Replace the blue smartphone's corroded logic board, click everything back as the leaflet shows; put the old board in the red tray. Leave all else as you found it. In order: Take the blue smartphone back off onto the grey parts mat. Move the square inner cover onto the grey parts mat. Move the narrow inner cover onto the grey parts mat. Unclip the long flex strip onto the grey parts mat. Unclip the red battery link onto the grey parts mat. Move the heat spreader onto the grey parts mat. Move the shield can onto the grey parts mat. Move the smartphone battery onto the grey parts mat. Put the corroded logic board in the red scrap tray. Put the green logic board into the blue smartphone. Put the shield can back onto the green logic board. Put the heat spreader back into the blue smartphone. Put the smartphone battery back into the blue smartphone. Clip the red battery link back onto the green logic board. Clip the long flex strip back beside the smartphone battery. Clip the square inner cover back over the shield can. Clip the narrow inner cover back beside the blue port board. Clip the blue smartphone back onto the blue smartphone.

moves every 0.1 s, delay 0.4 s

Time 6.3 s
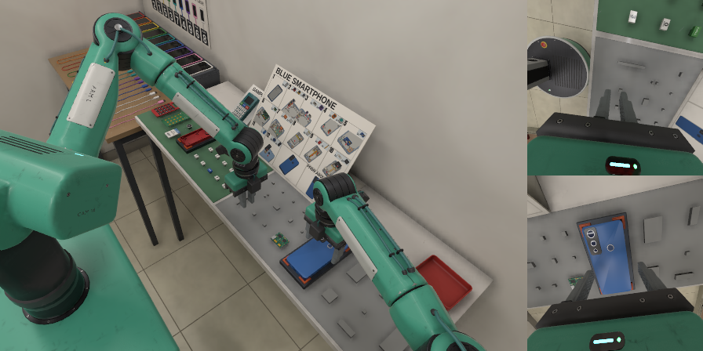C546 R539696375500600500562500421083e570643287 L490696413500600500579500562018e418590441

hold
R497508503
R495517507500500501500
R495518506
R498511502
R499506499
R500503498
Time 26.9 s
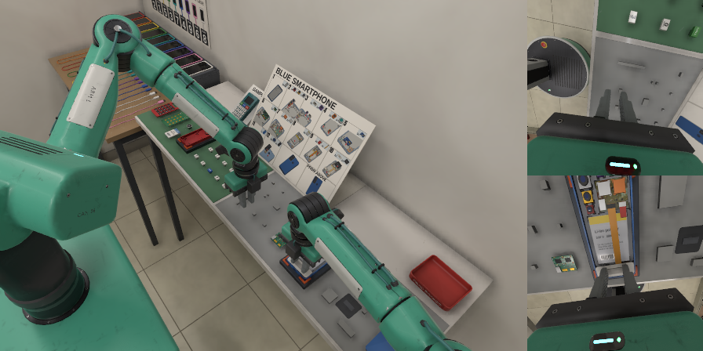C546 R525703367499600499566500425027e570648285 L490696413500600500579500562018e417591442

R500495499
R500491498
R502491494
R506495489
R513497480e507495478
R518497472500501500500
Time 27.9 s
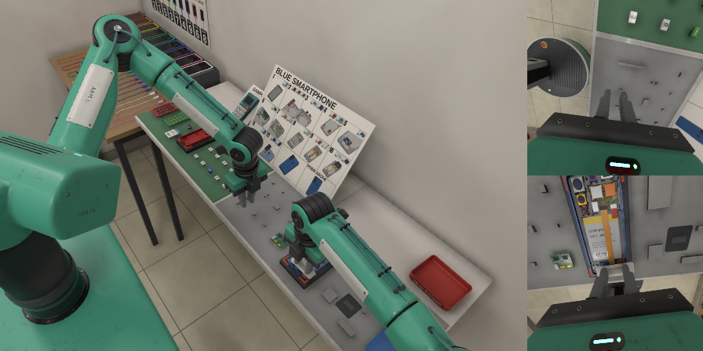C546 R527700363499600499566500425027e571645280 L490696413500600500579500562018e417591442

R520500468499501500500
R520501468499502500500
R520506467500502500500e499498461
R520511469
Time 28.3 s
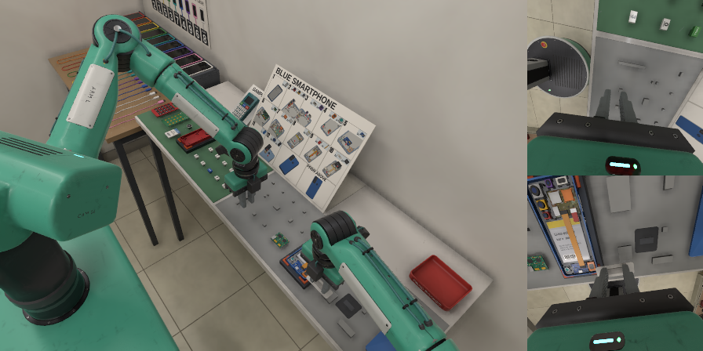C546 R536699350499600500565501424027e575644264 L490695413500600500579500562018e417591442

R515515476500501500500
R510515485
R504512493
R501508498
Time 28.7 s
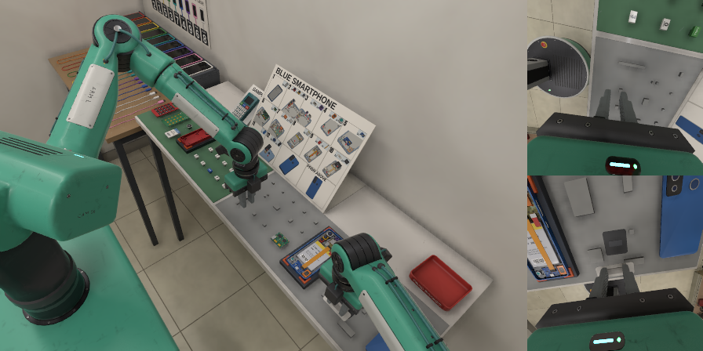C546 R545701337499600500563500422027e575644248 L490695413500600500579500562018e417591442

R499504500
R499501500500500500515
R499500500500500500505
hold
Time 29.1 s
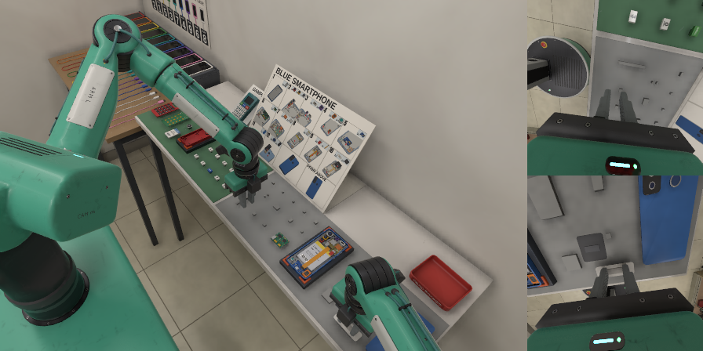C546 R550707330498600500562501422027e574646239 L490695413500600500578500562018e417591442

hold
hold
hold
hold
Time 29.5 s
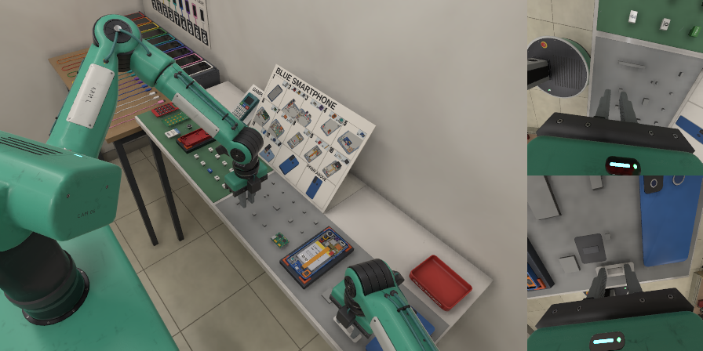C546 R550708330499600499562500422032e574647240 L490695413500600500579500562018e417591442

hold
hold
R498499500
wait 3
R500495499
R499490500
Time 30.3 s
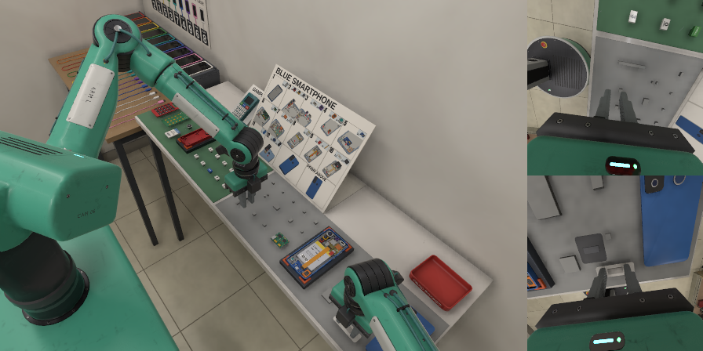C546 R550708330499600499562500422032e574647240 L490695413500600500579500562018e417591442

R498486504
R496485511500500499484
R492485522
R489486532500500500500
R488490536
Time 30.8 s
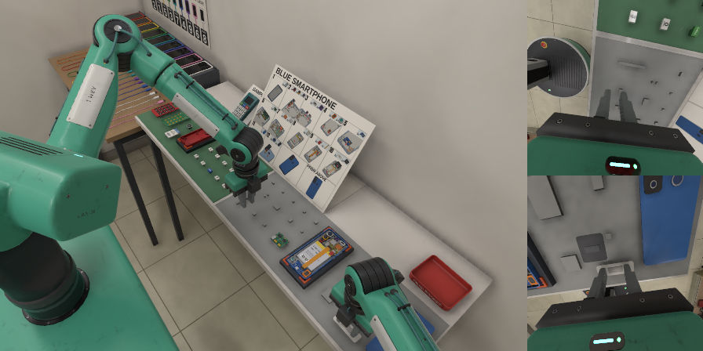C546 R550706330498600500562501422032e574646240 L490695413500600500579500562018e417591442

R488495537e500499542
R487499536e498499542
R487499536e497500539
R488499536e495501539
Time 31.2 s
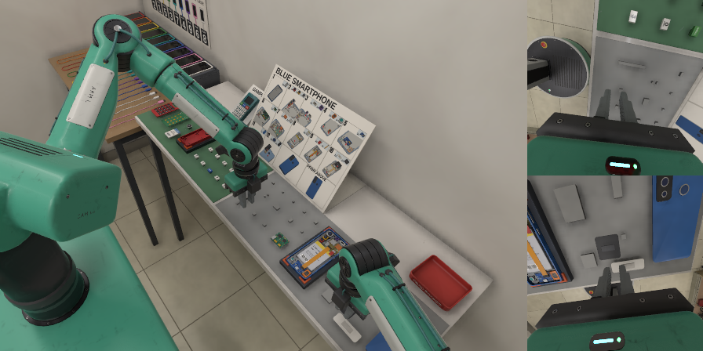C546 R547700338499600499562500422016e575644249 L490695413500600500578500562018e417591442

R488500536e493501540
R488501536
R488502534
R491503526
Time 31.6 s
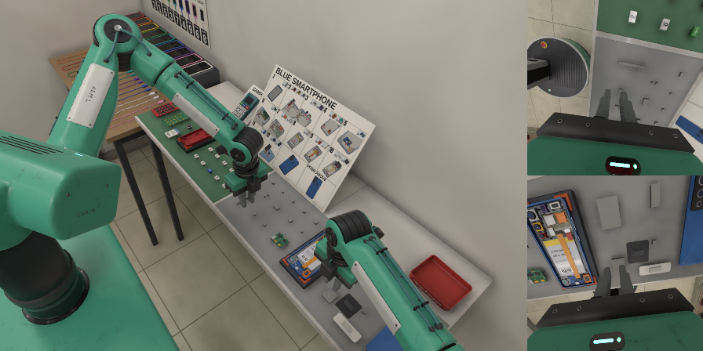C546 R542699354499600499562500422016e574644266 L490695413500600500579500562018e417591442

R494503516
R497501506
R499500501
hold
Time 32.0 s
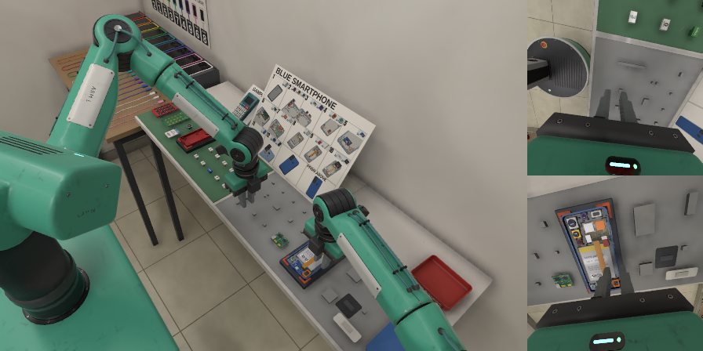C546 R537700369499600499562500422016e571644282 L490695413500600500579500562018e417591442

hold
hold
hold
R500499498
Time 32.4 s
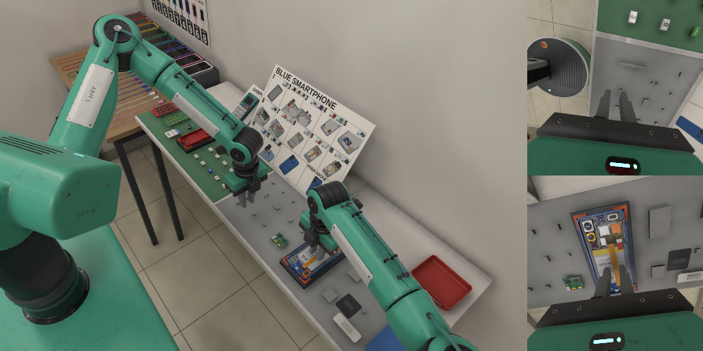C546 R536701374499600499562500422016e570645287 L490695413500600500579500562018e417591442

hold
hold
R500499499
hold
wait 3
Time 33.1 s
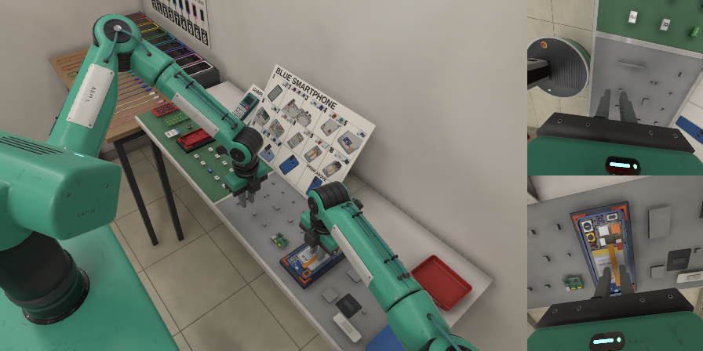C546 R536701373499600499562500422016e570645286 L490695413500600500578500562018e417591442

hold
R500503499
R500507499
R499508499
R499506499
R499503499
R500501499
R500501499500500500493
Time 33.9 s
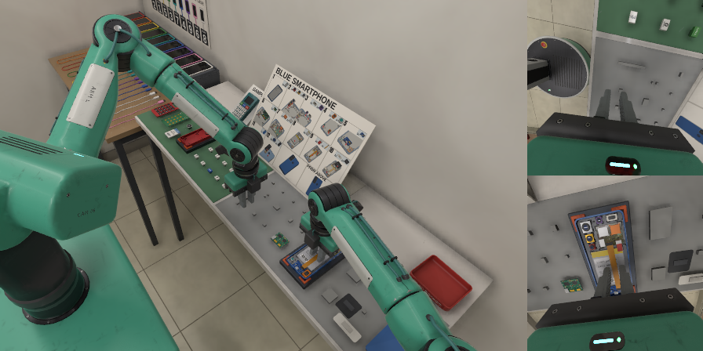C546 R536703373499600499562500422016e570646286 L490695413500600500579500562018e417591442

hold
hold
hold
hold
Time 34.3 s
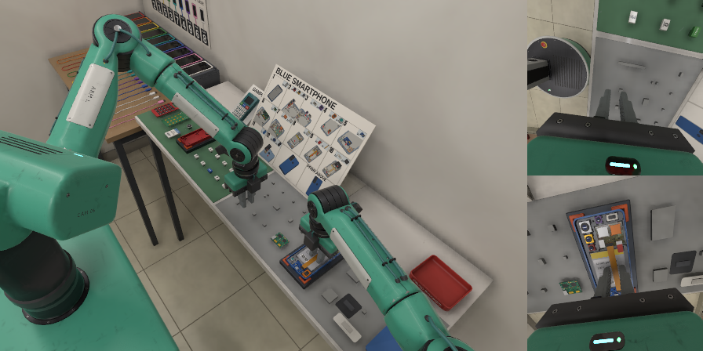C546 R536704373499600499562500422016e569647286 L490695413500600500579500562018e417591442

R500501499500501501500
R500500499500503500500
R499498499
R499496499500501500500
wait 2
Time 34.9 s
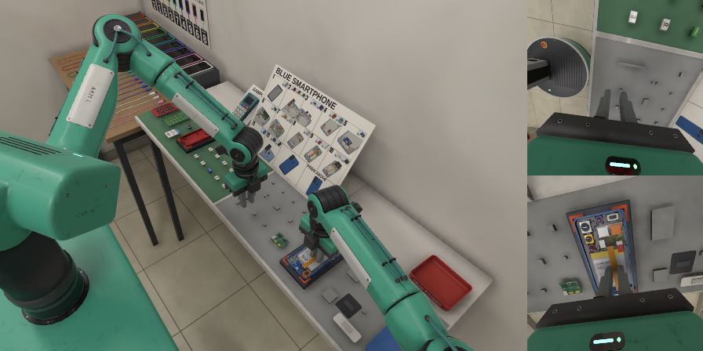C546 R536704373499600499562500421011e569647286 L490695413500600500579500562018e417591442

hold
R500494499
R500491498
R503491497
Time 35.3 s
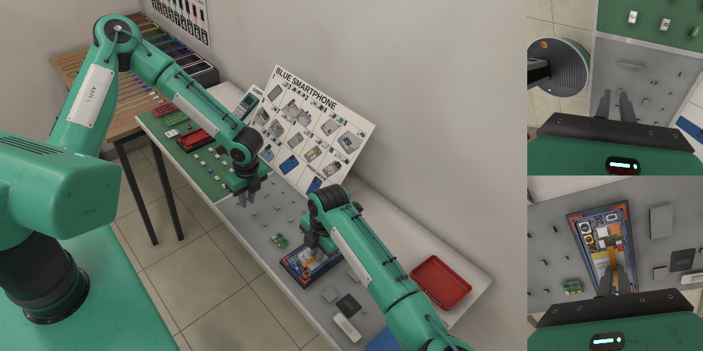C546 R536704374499600499560500420011e569647286 L490696413500600500579500562018e417591442

R507494495
R515495492
R521495488
R524496486500499500500e506494481
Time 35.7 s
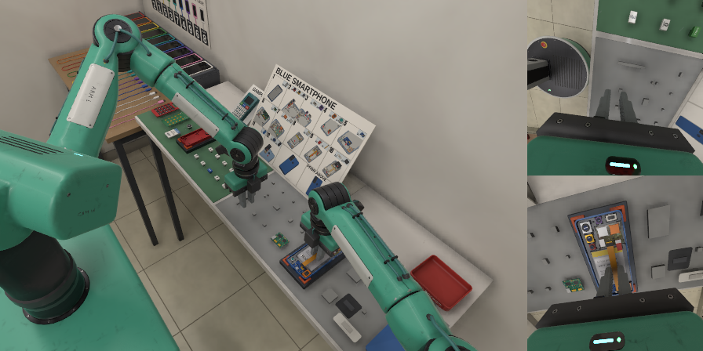C546 R536701373499600499560500420011e570646286 L490695413500600500579500562018e417591442

R524498486
R524499487
R524499487
R523499487500499500500
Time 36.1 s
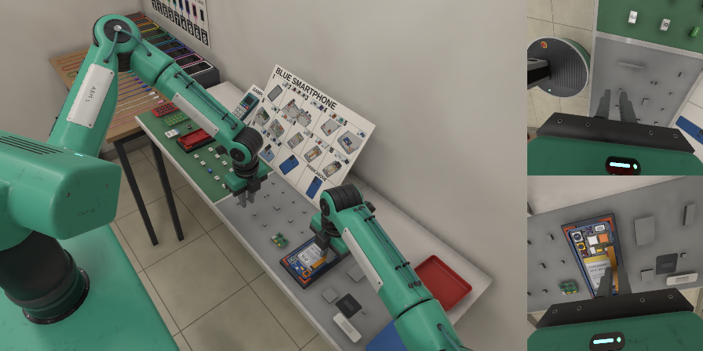C546 R543700370499600499560500420011e571645282 L490695413500600500579500562018e417591442

R524499486
R524500486
R524502487
R523509487500499499500
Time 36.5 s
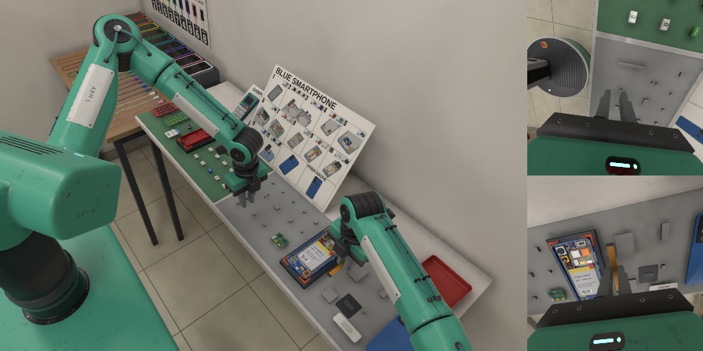C546 R553699365499600499561500421011e573644275 L490695413500600500578500562018e417591442

R522516487
R517519490
R511518493
R505513497e500503498
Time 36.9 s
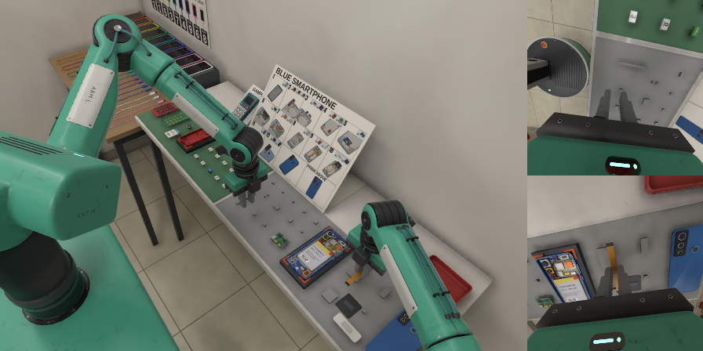C546 R563700360499600499562500421011e574644268 L490695413500600500579500562018e417591442

R501508499
R499503500
R499501500500500500506
R499500499
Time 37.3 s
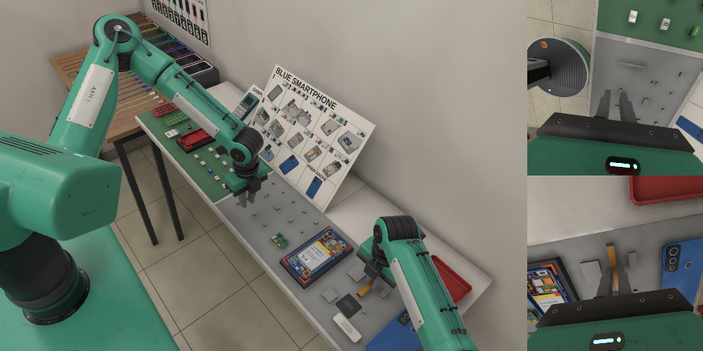C546 R570708356499600499562500422011e574647264 L490695413500600500578500562018e417591442

hold
hold
hold
hold
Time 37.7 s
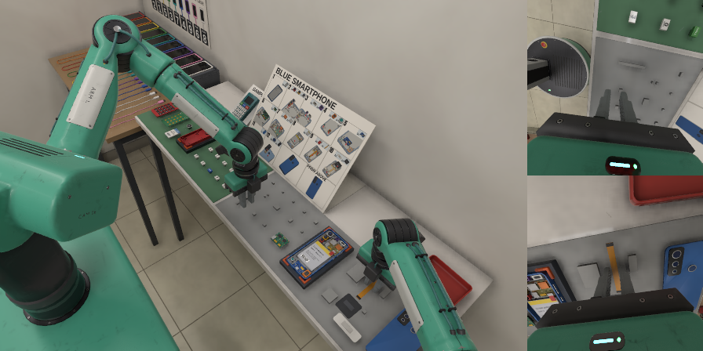C546 R570710357499600499562500422017e574647264 L490695413500600500578500562018e417591442

R499495499
R499490499
R498487501501502500500
R497487502500505500507
R494485504500511500500
R492484507500516500500
R490486508500518500500
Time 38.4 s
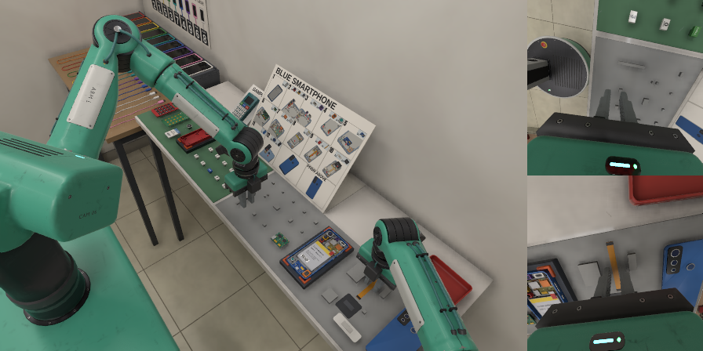C546 R570708356499600499562500422017e574647263 L490695413500600500578500562018e417591442

R489490508500519500500
R489493508500519500500
R490496508500518500500
R490498508500518500500e498499513
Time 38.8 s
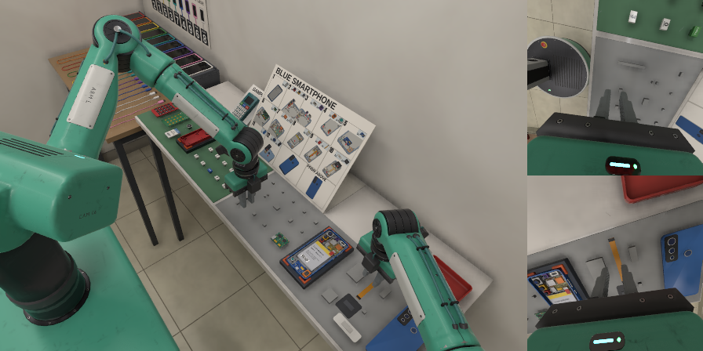C546 R568702358499600500550500414024e575645265 L490695413500600500579500562018e417591442

R490499508500518500500e498500511
R490499508500519500500e498500511
R490499507500519500500
R490499507500518500500
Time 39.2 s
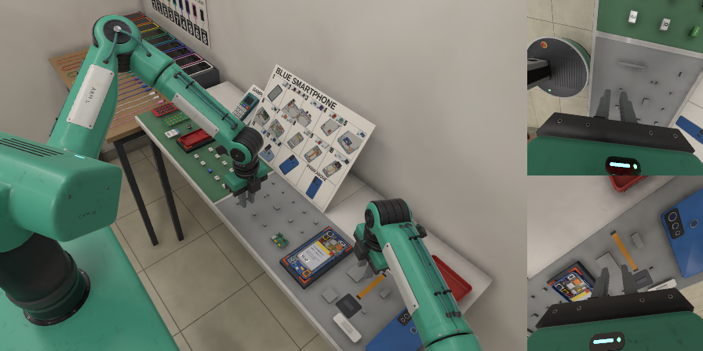C546 R564699362499600500526500403024e574644269 L490695413500600500579500562018e417591442

R490499508500518500500
R490499508500518500500
R490499508500518500500
R490499507500518500500
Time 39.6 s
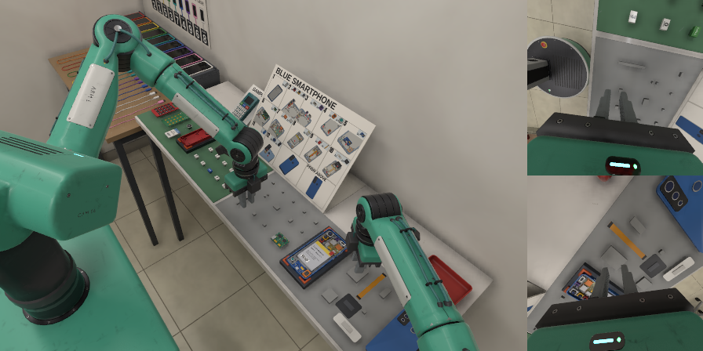C546 R560699366499600499498499400024e573644273 L490696413500600500579500562018e417591442

R489499508500519500500
R490500508500519500500
R490500508500518500500e497500511
R490501507500518500500
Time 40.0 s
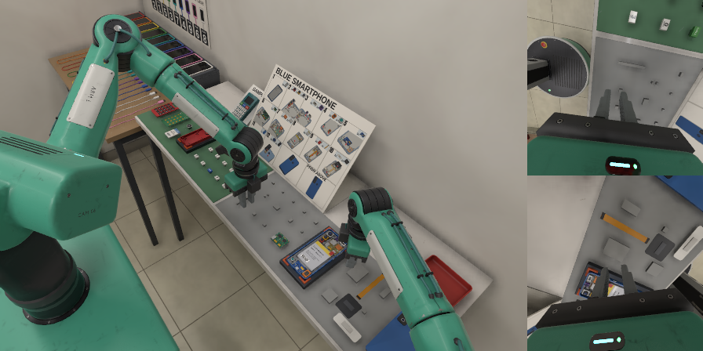C546 R556699369499600499473499404024e572645277 L490695413500600500579500562018e417591442

R490501507500518499500
R490502507500518500500
R490501508500518500500
R493501506500514500500
